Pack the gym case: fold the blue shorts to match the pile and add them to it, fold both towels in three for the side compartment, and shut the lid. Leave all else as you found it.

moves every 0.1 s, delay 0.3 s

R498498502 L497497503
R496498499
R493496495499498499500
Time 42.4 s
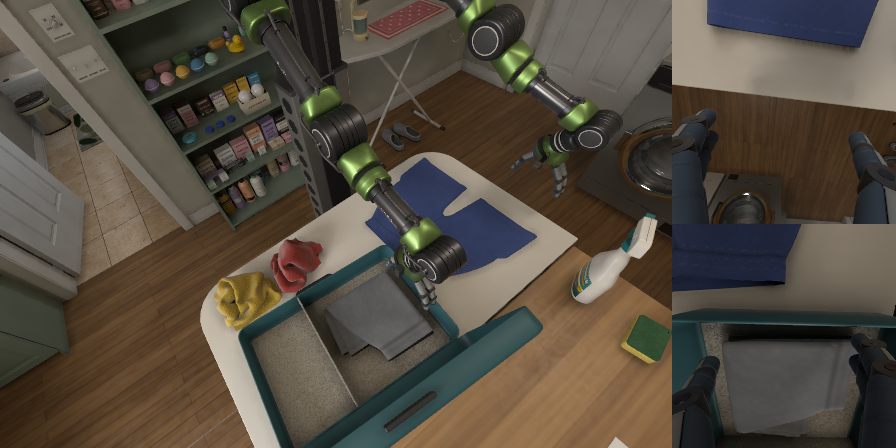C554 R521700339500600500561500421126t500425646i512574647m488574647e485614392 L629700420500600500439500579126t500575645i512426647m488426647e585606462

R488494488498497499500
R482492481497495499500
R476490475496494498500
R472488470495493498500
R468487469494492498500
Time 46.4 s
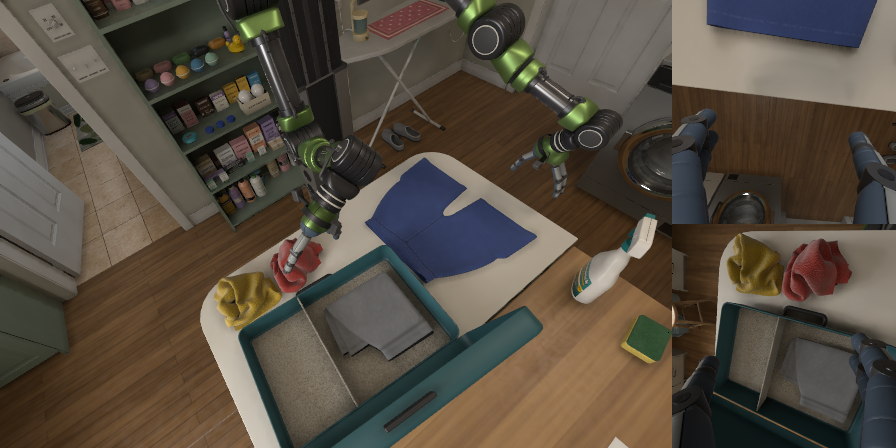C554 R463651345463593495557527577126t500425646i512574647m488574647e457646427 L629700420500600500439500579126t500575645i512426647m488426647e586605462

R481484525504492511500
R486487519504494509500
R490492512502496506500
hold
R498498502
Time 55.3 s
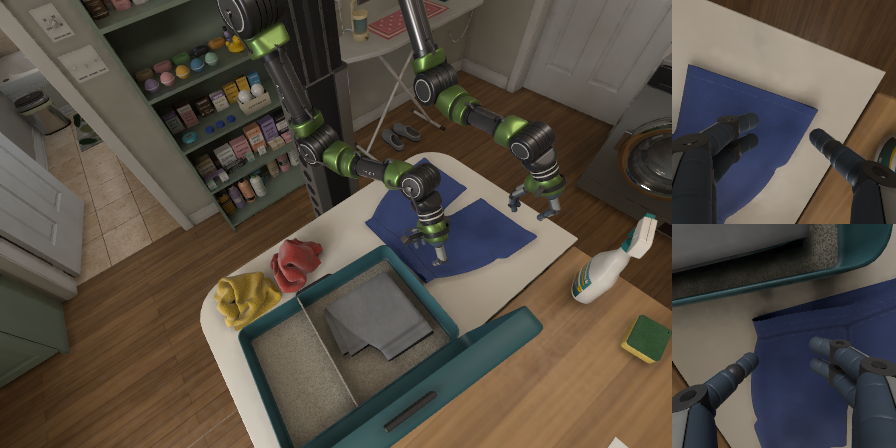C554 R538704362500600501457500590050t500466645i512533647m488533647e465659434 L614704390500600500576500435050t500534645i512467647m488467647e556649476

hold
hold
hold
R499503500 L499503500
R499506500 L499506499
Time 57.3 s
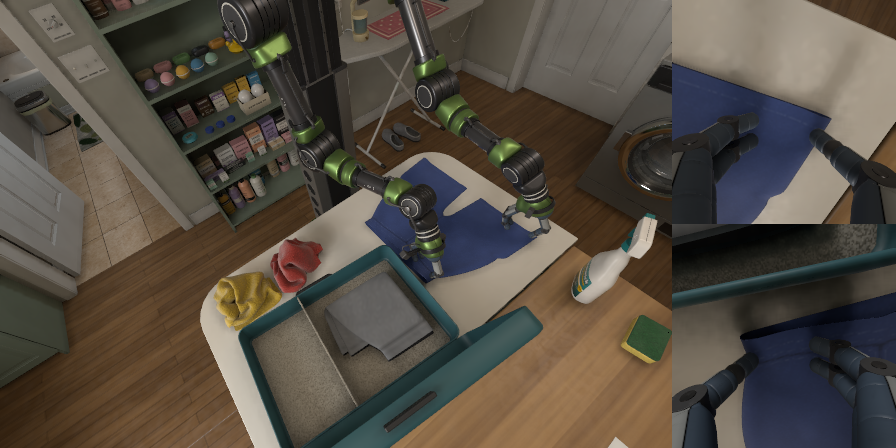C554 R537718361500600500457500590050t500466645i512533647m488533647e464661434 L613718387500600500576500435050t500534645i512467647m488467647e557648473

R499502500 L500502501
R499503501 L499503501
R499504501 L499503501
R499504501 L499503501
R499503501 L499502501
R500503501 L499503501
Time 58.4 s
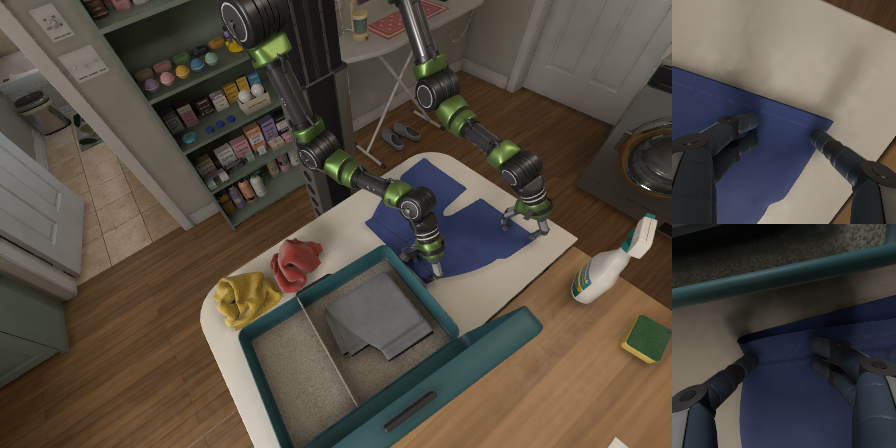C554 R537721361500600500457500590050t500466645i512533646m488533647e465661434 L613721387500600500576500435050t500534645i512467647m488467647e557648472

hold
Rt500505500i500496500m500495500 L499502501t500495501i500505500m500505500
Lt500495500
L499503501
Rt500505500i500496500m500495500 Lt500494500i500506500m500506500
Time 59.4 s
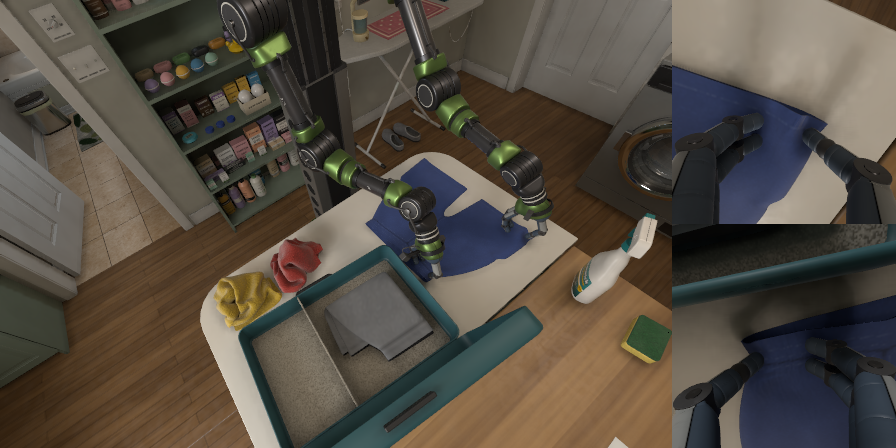C554 R537721361500600500457500590039t500472645i512528646m488528647e465661434 L613721387499600500576500435037t500526646i512473647m488472647e558647472

R499503501t500505500i500496501m500495500 L499503502t500495500i500506500m500506500
Rt500505500m500495500 Lt500495500i500506500m500506500
Ri500496501m500495500 Lt500495500i500506500m500506500
Rt500505500i500495500m500495500 Lt500495500i500506500m500506500
R499503500t500505500i500495500m500494500 Lt500495500i500506500m500506500
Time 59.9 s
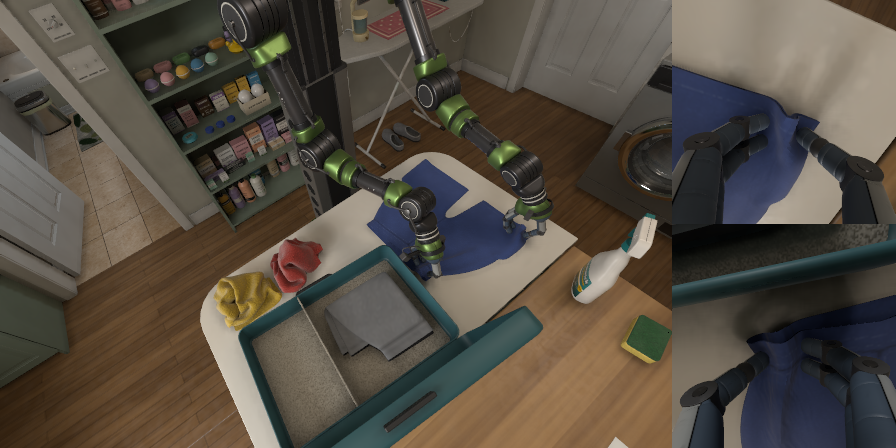C554 R537721361500600500457500590029t500478645i512524646m488523647e465661434 L613721387499600500576500435024t500520646i512479647m488478647e558648472

R499502500i500495500 Lt500495500i500506500m500506500
Rt500505500i500495500m500494500 Lt500494500i500506500m500507500
Rt500505500i500496500m500494500 Lt500494500i500506500m500507500
R498503501t500505500i500495500m500494500 L500503502t500494499i500506499m500507499
Rt500505500i500496500m500494499 L500502502t500494499i500507499m500507499
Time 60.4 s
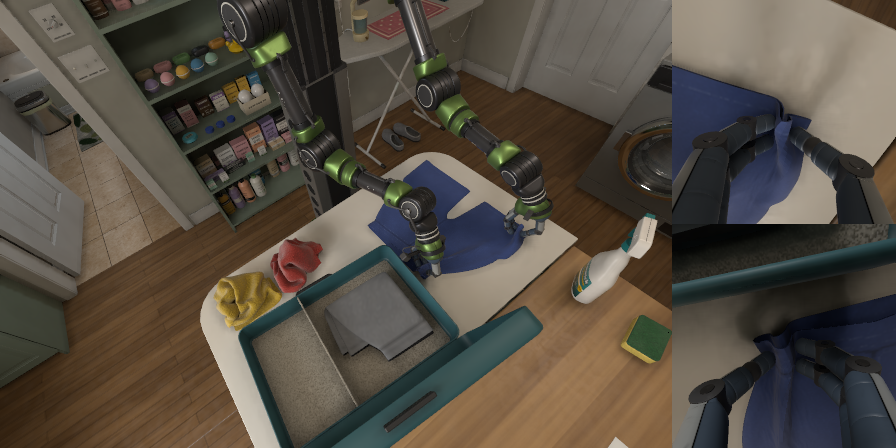C554 R538721361500600500457500590017t500484645i512518646m488517647e465661434 L612721387499600500576500435011t500513646i512485647m488484647e558648472

Rt500505500i500496500m500494499 Lt500494499i500507499m500507499
Rt500505500i500496500m500494499 L500503502t500495500m500507499
Rt500505500i500496500 Lt500499500i500502499m500507499
Rt500501500i500496500m500495500 L500503502t500497499i500504499m500503499
Ri500495500m500495500 Lt500485492i500514494m500513494
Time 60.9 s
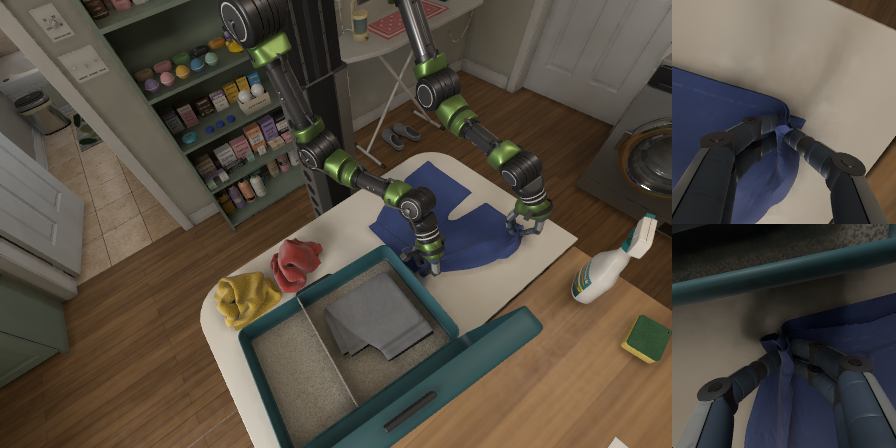C554 R538721361500600500457501590005t500490646i512513646m488511647e465661434 L613721386500600499576500435002t500508646i512488648m488489648e557648472

Ri500495500m500494500 Lt500473484i500523489m500522489
Ri500494500m500493499 Lt500467477i500530484m500529484
R498503500t500501499i500494499m500495499
Rt500502499i500498499m500497499 Li500528485
Rt500515493i500489495m500488494 Lm500528485
Rt500527485i500480490m500479489
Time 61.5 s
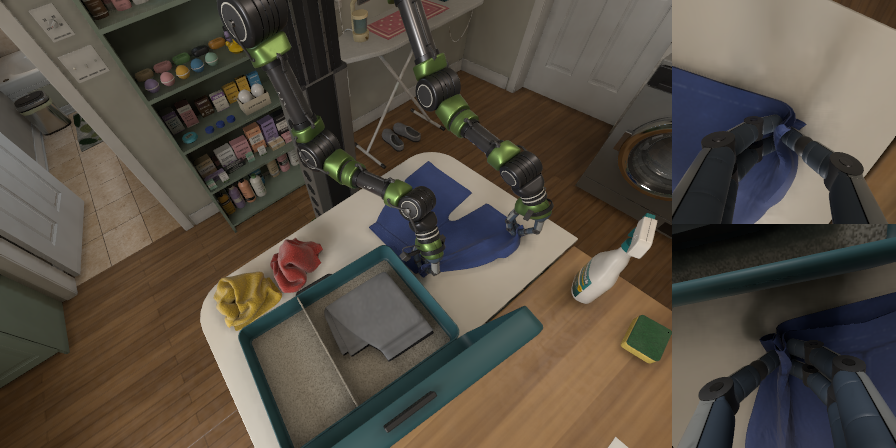C554 R538721361500600500457500590003t500488646i512509647m488507648e465661434 L612721387499600499576500435000t500505645i512490647m488490647e557648472

R498502500t500535477i500473485m500472483
Rt500534478m500473484
hold
R498503500i500475486 L500503502
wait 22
R498501501 L500498503
R498498501500501500500 L500493503500500499500
R498494501499501499500 L500485504
R498489502 L499478504499500498500
R497485503498500498500 L497471506498500498500
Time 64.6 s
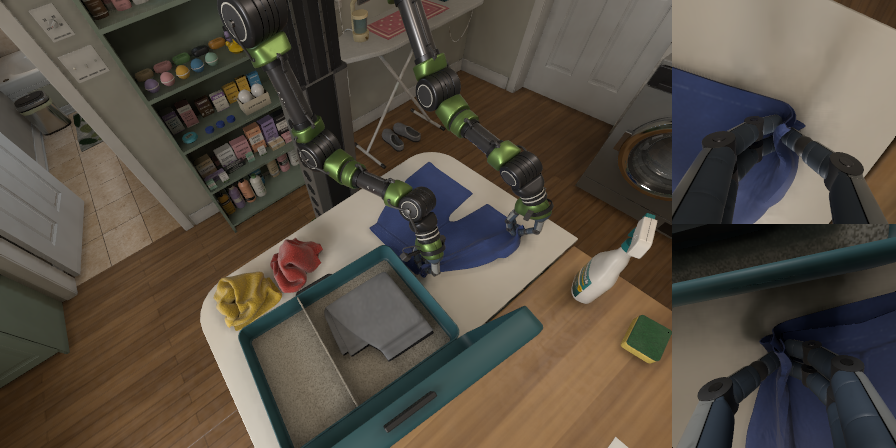C554 R538721361500600500457500590000t500490645i512508646m488506647e465661434 L612721387499600500576500435000t500505645i512490647m488490647e557648472

R497482504497500498500 L495468508498500498500
R496482505497500498500 L494466509498500498500
R496482505497500498500 L493467510498500498500
R495483506497500498500 L492468512
R495483507 L490469515499500498500
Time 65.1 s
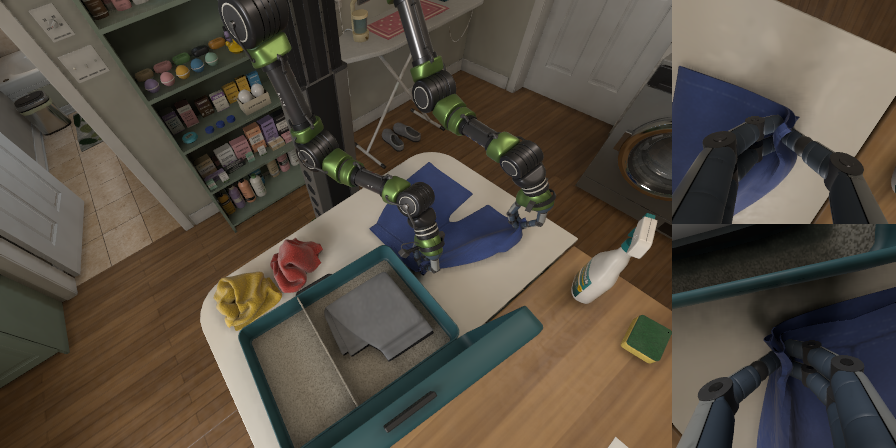C554 R537715362503600497458504590000t500490645i512508646m488506647e462662436 L611709389502600497576496435000t500505645i512491647m488490647e554652478

R493484509498500498500 L488470517498500498500
R492485510497500498500 L486472519
R492486510497500498500 L485474520498500499500
R492487511497500498500 L485475521498500498500
R491487511 L484477522
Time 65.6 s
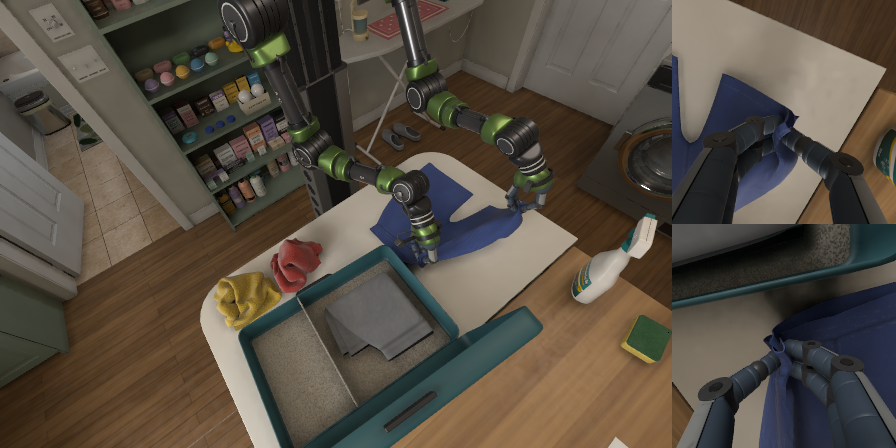C554 R535708365506600493458509590000t500490645i512508646m488506647e458664440 L607695395505600494576492435000t500505645i512491647m488490647e550657485

R490489512498500498500 L483479523499500498500
R490489513497500498500 L481481525498500499500
R489491514497500498500 L481483526498500499500
R489492514497500498500 L480486527498500499500
R489494514 L480489527499500498500
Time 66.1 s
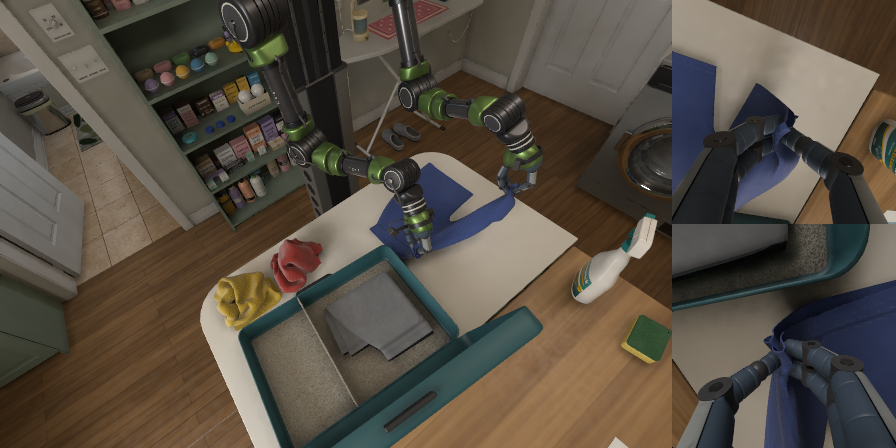C554 R531702370509599489458514590000t500490645i512508646m488506647e452665445 L600685405508599491575488435000t500505645i512491647m488490647e544661493

R489495514498500498500 L479492527499500498500
R489495514498500498500 L479493528498500498500
R488496515497501498500 L478494528
R488497515497501498500 L478495529498500499500
R488498515 L478496529498500499500
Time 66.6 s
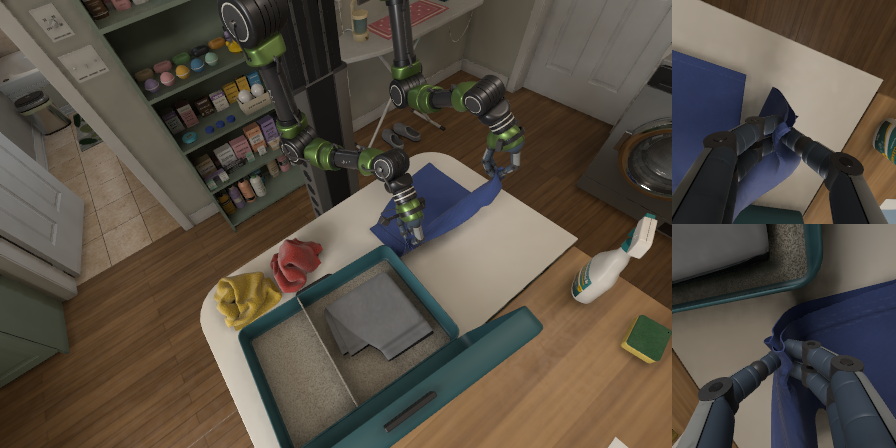C554 R527700375511598486458518589000t500490645i512507646m488506647e446666451 L593681415510599489575485436000t500505645i512491647m488490647e538664505

R489499515498500498500 L479499529
R489500514497500498500 L479502528498500498500
R488502515497500498500 L479505528
R488503515497500498500 L478507529498500498500
R488504515 L479508528
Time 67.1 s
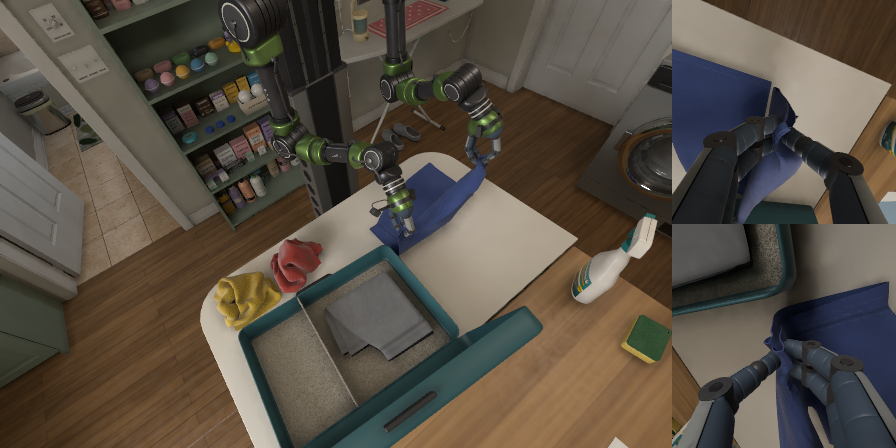C554 R523699381514597482459522589000t500490645i512507646m488506647e438666457 L584679428511598485575482436000t500505645i512491647m488490647e530666519

R488505515498500498500 L479510528498500499500
R489505514498500498500 L480511526498500499500
R490506513497500498500 L481514526498500498500
R490507513497500498500 L482515525
R490508512 L484517523499500498500
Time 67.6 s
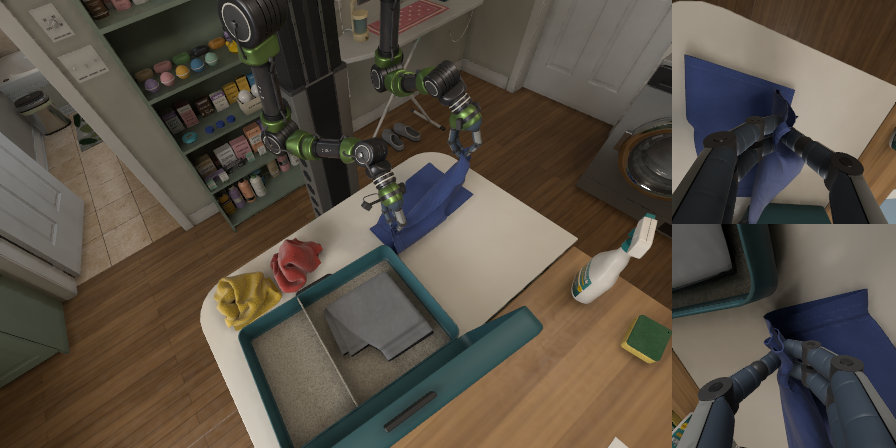C554 R518700388517596478460527588000t500490645i512507646m488506647e429665462 L575683440514597482574478437000t500505645i512491647m488490647e523664537

R491508510498500498500 L486516520498500499500
R493507507 L489514515
R495505505 L492510511499500499500
R497503503499500500500 L496506506
hold
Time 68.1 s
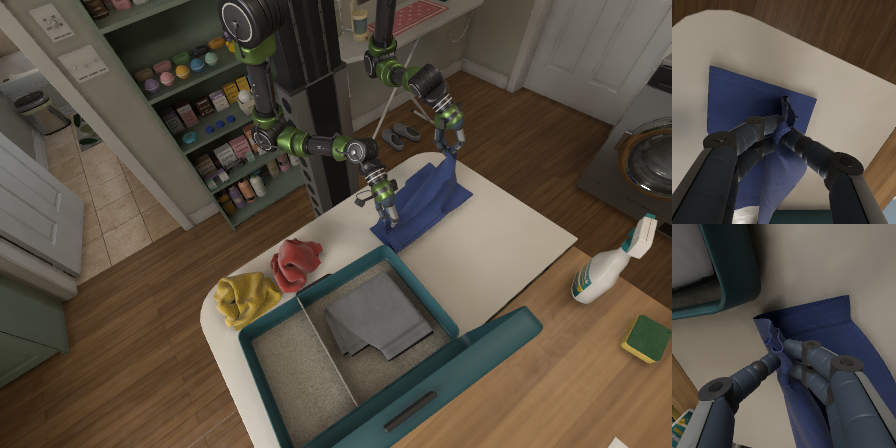C554 R514704393520595475461531586000t500490645i512507646m488506647e421663465 L567691450516597479574474437000t500505645i512491647m488490647e519660553

L500501501
hold
hold
hold
hold
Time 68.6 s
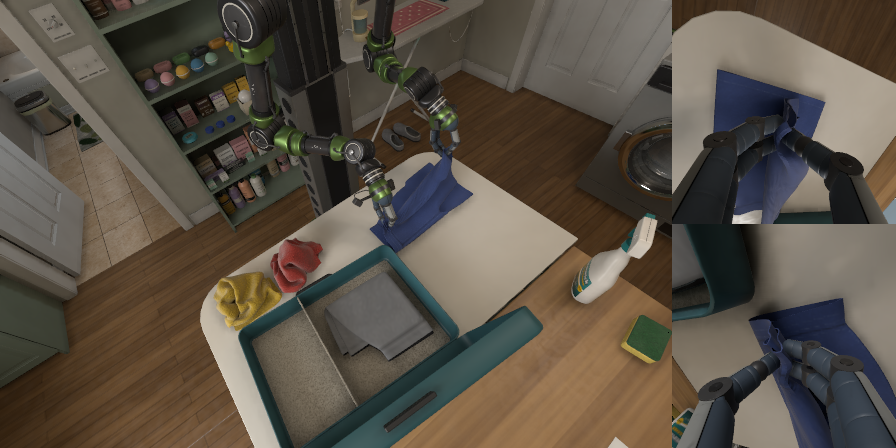C554 R514705394520594474460532586000t500490645i512507646m488506647e420663466 L566692452517596479573474437000t500505645i512491647m488490647e519659556

R499501501 L499502502
R499502501499501499500 L498505503
R498505503498501498500 L496509506499500499500
R496506504 L494512507498500499500
R495508505497500498500 L492516509498500498500
R495509505497500498500 L491519509498500498500
R496510505496500497500 L492521509497499498500
R496511505497500497500 L493521509
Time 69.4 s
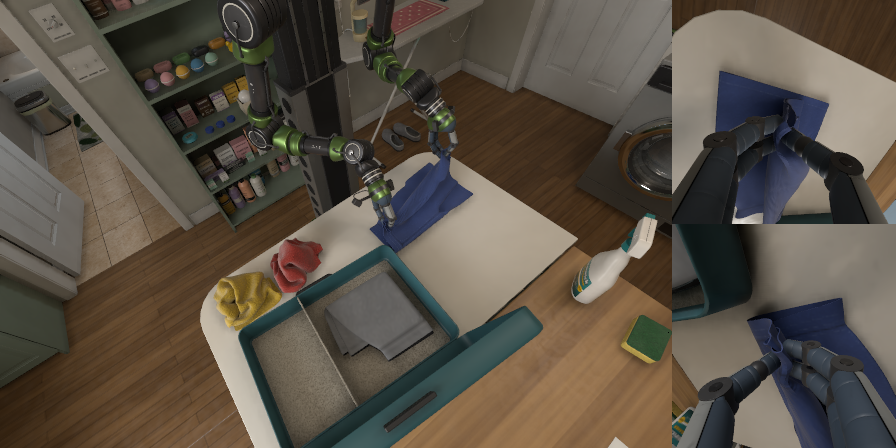C554 R513707395521594472461534586000t500490645i512507646m488506647e418662466 L565696453517596478573472438000t500505645i512491647m488490647e519657560

R497510504497500497500 L493522508497500498500
R497511504497500498500 L494522507
R497511504497500498500 L494522506498500498500
R497510504497500498500 L495522506498500498500
R498509503497501497500 L495521506498500498500
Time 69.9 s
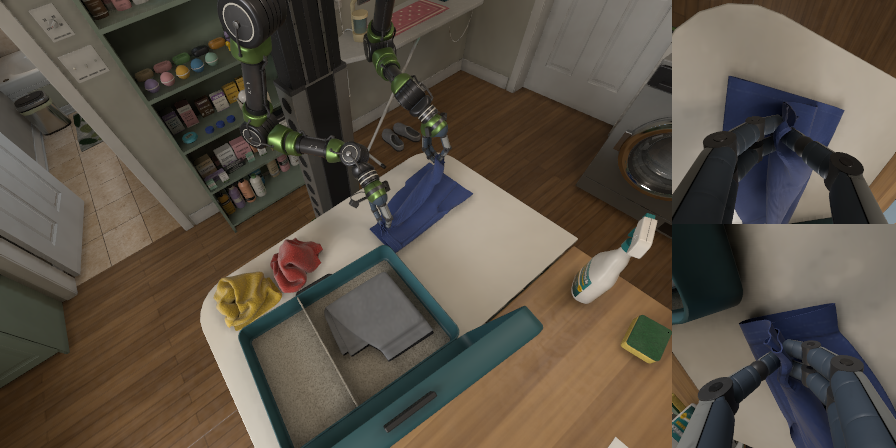C554 R511712397525591467463541583000t500490645i512507646m488506647e413660467 L561706457520594474572467439000t500505645i512491647m488490647e521653567

R498508502497501498500 L496519505498500499500
R498507501 L497515504
R498505501499500499500 L498511503499500499500
hold
R500501500
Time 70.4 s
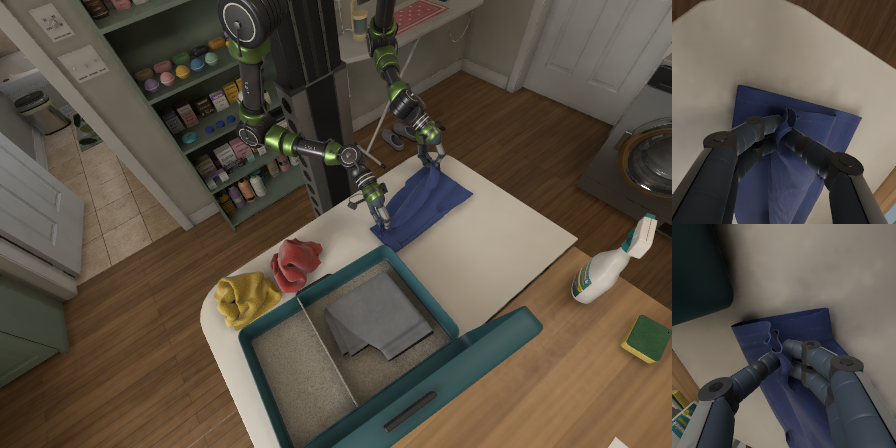C554 R511716399528589463464545582000t500490645i512507646m488506647e411660467 L560715460522593471572464440000t500505645i512491647m488490647e523652570

hold
L500500500
hold
Rt500532479i500477487m500474485 Lt500470479i500526486m500527485
Rt500521488i500487493m500485492 Lt500482488i500515492m500516491
Rt500496498i500509500m500508499 Lt500508498i500493498m500494498
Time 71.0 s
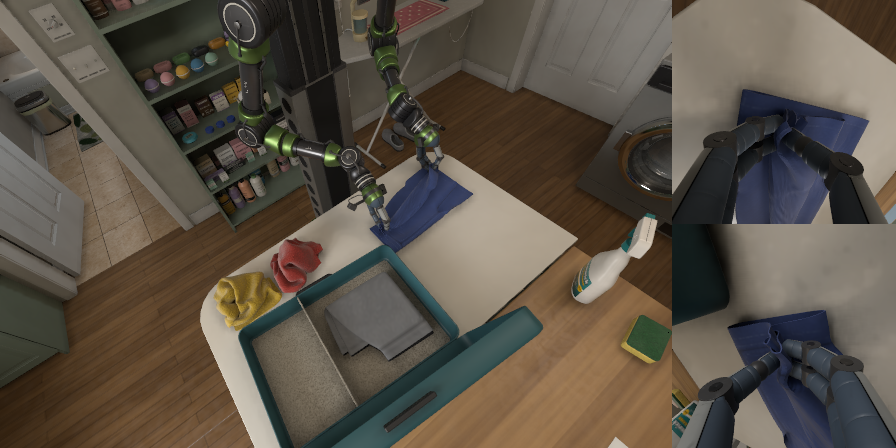C554 R511716399528588463464546582000t500490645i512507646m488506647e411660467 L559716460523593470572463440000t500505645i512491647m488491647e524652570

Rt500478500i500524501m500525500 Lt500527501i500478500m500478500
Rt500474501i500527501m500528500 Lt500531502i500474501m500475501
Rt500476501i500523501m500524500 Lt500527502i500478501m500478501
Rt500490500i500510500m500511500 Lt500511500i500490500m500490500
Rt500498500m500502500 Lt500502500m500497500
hold
Li500501500m500501500
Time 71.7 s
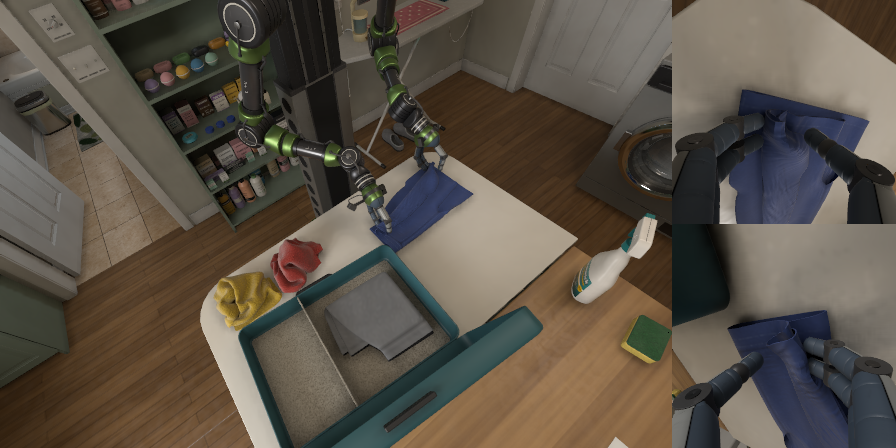C554 R511716399528588463465546582050t500465645i512533647m488533646e411660467 L559716460523593470572463441050t500535645i512467647m488468647e524652570

Lt500499500
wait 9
R500500499 L500500500
hold
L500500499
hold
L500500500
hold
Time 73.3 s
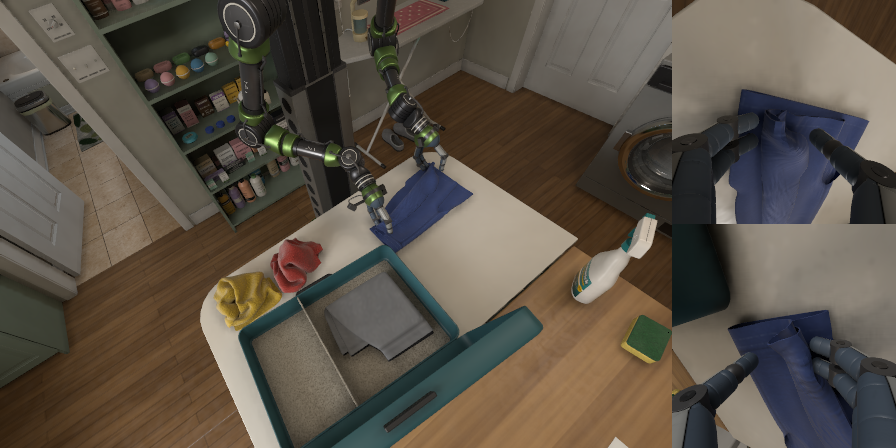C554 R511716398528588463465546582051t500465645i512534646m488533646e411660467 L559716460523593470572463441051t500534645i512467646m488467647e524652570

Rt500504500i500496500m500496500 Lt500496500i500504500m500504500
R500498500501500501500t500505500i500495500m500495500 L500497499501500501500t500495500i500505500m500505500
R500495500502500503500m500495500 L500494499502500502500t500495500i500505500m500505500
R501490498504499505500t500505500i500495500m500495500 L501489497504500503500t500495500i500505500m500505500
R502487498505499507500t500503500i500498500m500498500 L501487497506501505500t500496499i500503499
R502485497507499509500t500513497i500490498m500491498 L502484495508501506500t500488497i500509498m500509498
R503484497508498511500t500504499i500497499m500497499 L501483494509501507500t500496499i500503499m500503499
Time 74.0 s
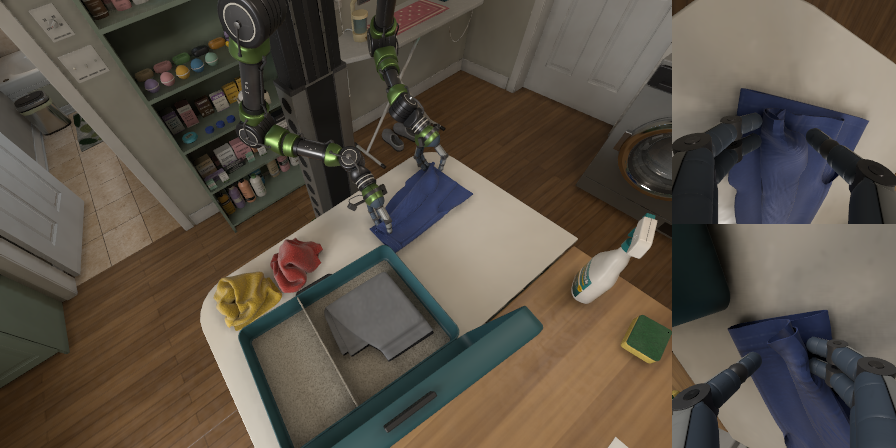C554 R511716398527590464464544582042t500470645i512530647m488529647e412660467 L560715459521594472572465440042t500530646i512471647m488471647e523652569

R503485497509498512500t500511497i500491498m500490498 L501483493510501507500t500490498i500508499m500508498
R503486497509498512500t500495502i500502501m500502501 L501485492510502507500t500505502i500497501m500497501
R503490497509498512500 L501489491510502508500
R503493496509498512500t500493502 L502493491510502508500
R504497496509499512500 L502497489510501508500
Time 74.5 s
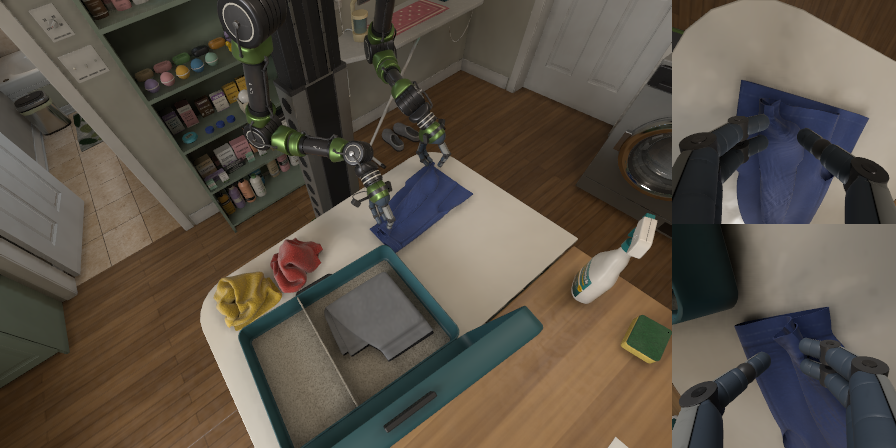C554 R511709397514596475456528586025t500480643i512522645m488521645e420663465 L560708457513598484574480436024t500520644i512479645m488479645e520657560

R504499496510500513500 L502500488511501509500
R504501496510500513500 L502502485511501509500
R504503495511500514500 L503503484512501510500
R504504495511500513500 L503504482512501509500
R505504495511501513500 L503505481512501509500
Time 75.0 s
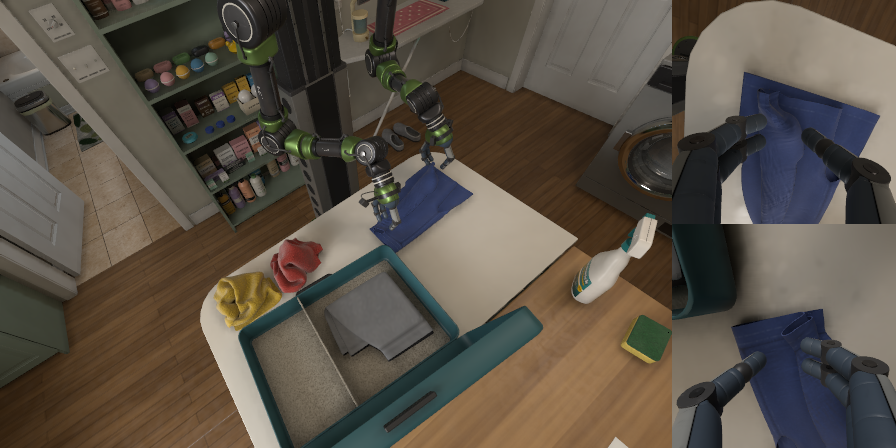C554 R513707396496599490452507587034t500473646i512525646m488525646e434666458 L560706453500600500573500432035t500526646i512475646m488475646e522663545

R505505495510501513500 L503506481511501509500
R504505495510500514500 L503507481511501510500
R504506496510500513500 L502508483511501510500
R503507497510500513500 L501508484511501509500
R503508497510501513500 L501508488512500509500
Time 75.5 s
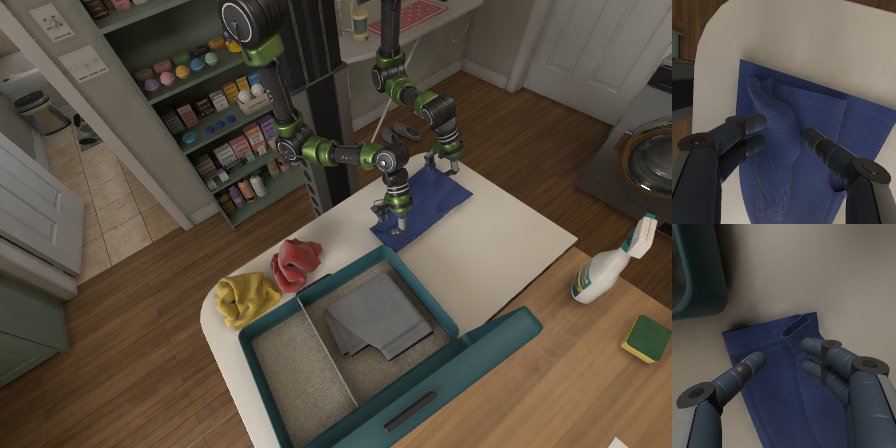C554 R514710393474596508454480586035t500473646i512525646m488525646e449666449 L562709444485597520570525433035t500526646i512475646m488475646e528666525

R502508498510501513500 L500508490511500509500
R500510500507500510500 L498510495508500507500
R498511502504500506500 L496512499505501504500
R495511505502500502500 L494512504
R494509507 L493510507
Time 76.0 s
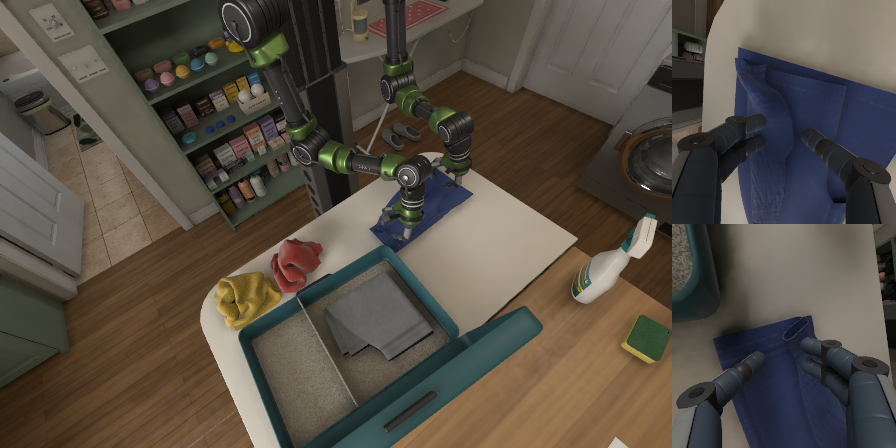C554 R515713392457588522460460582035t500473646i512525646m488525646e461663441 L562713439473590535566544438035t500526646i512475646m488475646e534665510

R493506509 L491506509
R492503509 L491503509
R492501510 L491501510
R491500510 L491500510
R492500509 L492499509
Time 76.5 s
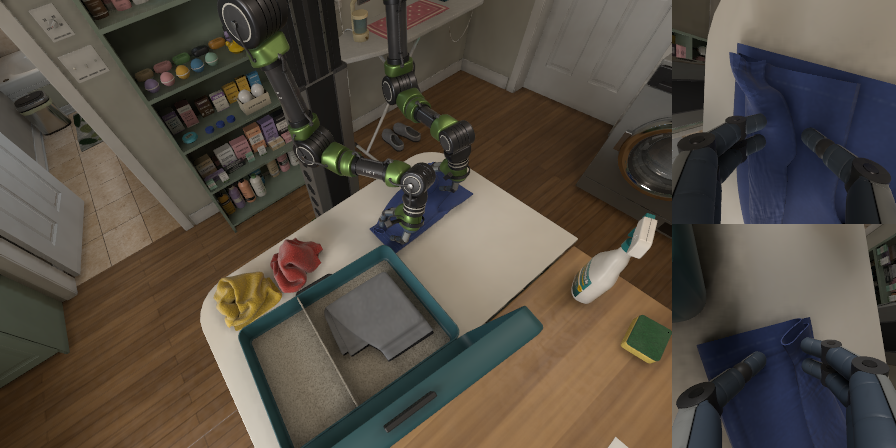C554 R513717395455586524461457581035t500473645i512525646m488525646e459664443 L559717441472588538564547439035t500527646i512475646m488475646e533666512

R493500508 L493499507
L495500505
hold
hold
hold
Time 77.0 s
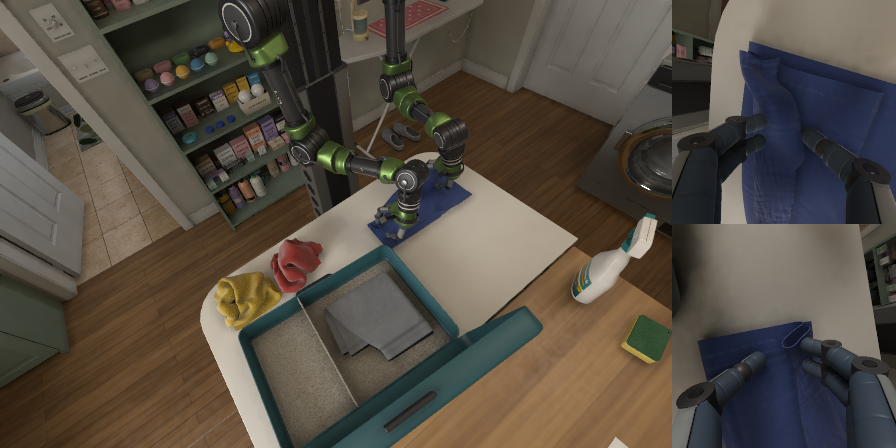C554 R510717398455586524461457581034t500474645i512525646m488525646e456665445 L556717445472588538564547439035t500527646i512475646m488475646e532666516

R498499502t500505500i500495500m500495500 L499499501t500495499i500504500m500505500
R496498504 L498499502t500495500
R495498505 Lt500495500
R495497505t500505500i500495500m500495500 L498499503499500500500t500496500i500504500m500505500
R496497505t500505500i500496500m500495500 Lt500495500i500504500m500505500
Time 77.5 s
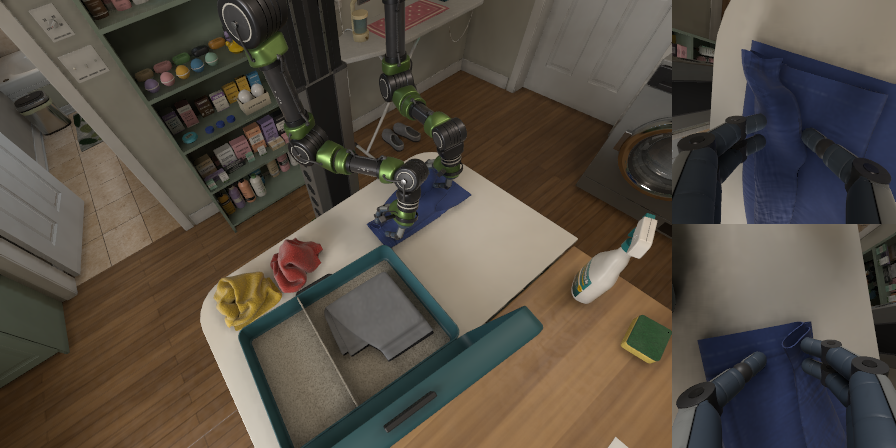C554 R510717399455586524461457581031t500475645i512523646m488523646e455665445 L556717445472588538564547439032t500525645i512476646m488476646e531666516

R496497505t500505500i500496500 L498498502t500495500
Rt500505500i500495500m500495500 L499499502t500495500i500504500m500505500
Rt500505500m500495500 Lt500495500i500504500m500505500
Rt500505500i500495500m500495500 Lt500495500
Rt500505500i500495500m500495500 Lt500495500i500504500m500505500
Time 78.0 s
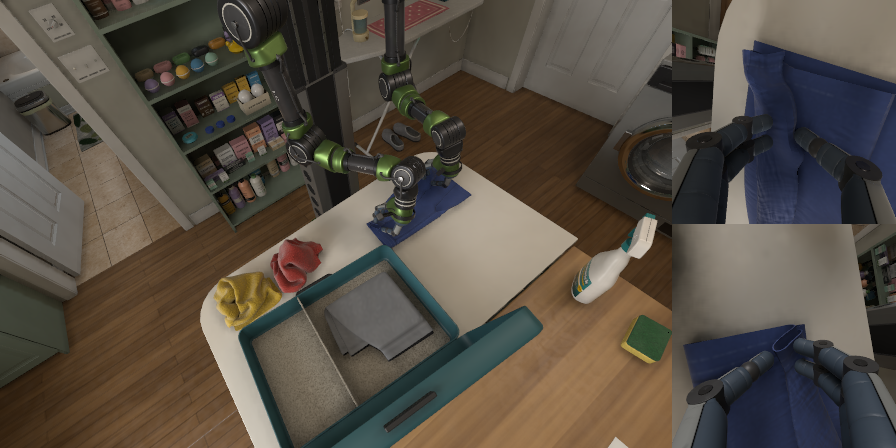C554 R508716401455586524461456581017t500483645i512517646m488517646e453665447 L555717446471588537564546439019t500518645i512481646m488483646e531666517

Rt500505500i500495500m500495500 Lt500495500i500504500m500505500
Rt500505500i500495500m500495500 Lt500495500i500504500m500505500
Rt500505500i500495500m500495500 Lt500495500i500504500m500505500
Rt500505500i500495500m500495500 Lt500495500i500504500m500505500
Rt500505500i500495500m500495500 Lt500495500i500504500m500505500
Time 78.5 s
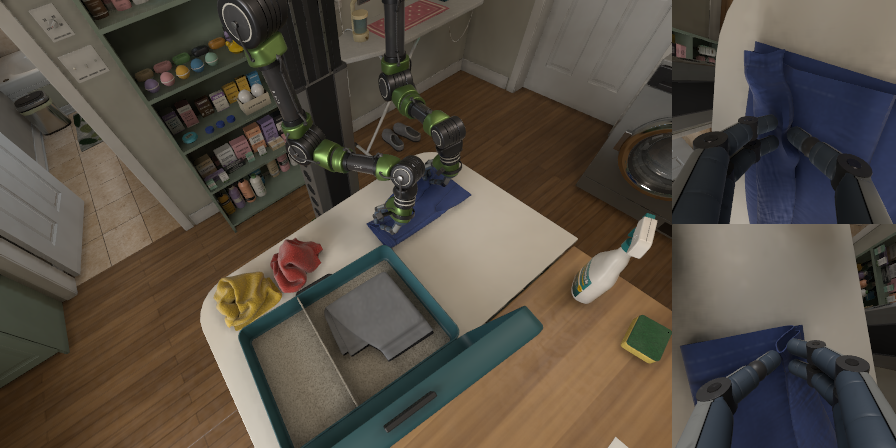C554 R508716401455586524461456581004t500490645i512511647m488510647e453665447 L555717446471588537564546439006t500511646i512486646m488490647e531666517

Rt500506500i500494500m500494500 Lt500495500i500504500m500505500
Ri500493499m500494499 Lt500494499i500505500m500506499
Rt500508496i500493497m500493497 Li500505500m500507499
Rt500522487i500482491m500482491 Lt500498499i500506500m500504499
Rt500533477i500473484m500473484 Li500507499
Rt500535474i500471482m500471482 Li500508499m500503498
